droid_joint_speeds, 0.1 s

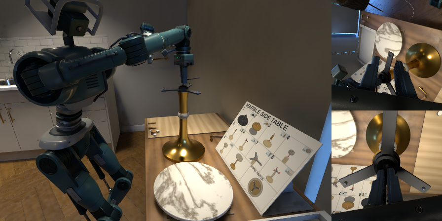R joints 105 -8 -86 51 -82 100 -146, 510 79 385, 3 -2 -100, -45 89 -3, 5. L joints 116 73 -82 124 133 -70 67, 340 153 484, 13 -70 -70, -11 69 -71, 26. Torso joints 403. Base. Camera 496 -785 559, -8 93 -35, 100 8 -4

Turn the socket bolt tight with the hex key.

[-0.02, 0.01, -0.01, 0.02, -0.01, -0.02, 0.00, 1.00, 0.00, -0.01, 0.00, 0.00, 0.00, 0.00, 0.00, 0.77, 0.000, 0.000, 0.000, 0.00]
